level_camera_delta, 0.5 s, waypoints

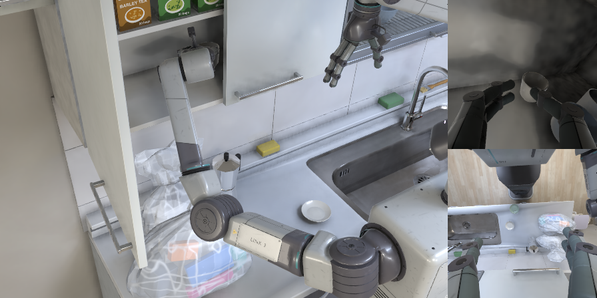R 318 663 1090, 0 100 0, -86 0 -51, 126, tips 0 -75 146, 12 74 147, -12 74 147. L -69 765 1355, -5 36 93, 98 -15 11, 24, tips 0 21 145, 12 -20 146, -12 -20 146. Camera 1440, 1 64 77, 100 -1 0

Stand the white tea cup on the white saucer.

R500500501500500500500 L498523558490497499501t500500500i500500500m500500500
